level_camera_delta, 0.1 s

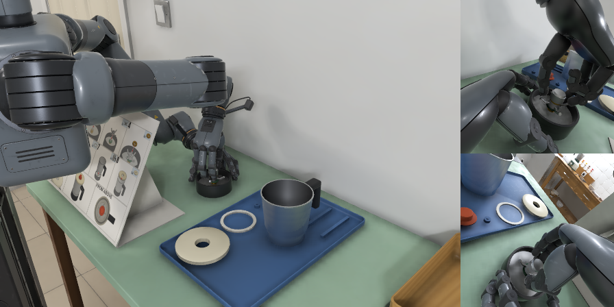R -65 556 999, 0 100 0, -34 0 -94, 37, tips 17 20 123, 26 73 125, 6 73 124, -13 40 67. L -71 596 1032, 2 55 -83, -100 9 4, 96, tips 17 13 122, 29 -106 123, 6 -107 125, -13 -40 67. Base. Camera 618, -2 45 89, 100 4 0

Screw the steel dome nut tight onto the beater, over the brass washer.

R500500500500500500478t500511500i499488500m500488500r500500499 L500500500t500499501i500499500m500500501r500500499 B500500500
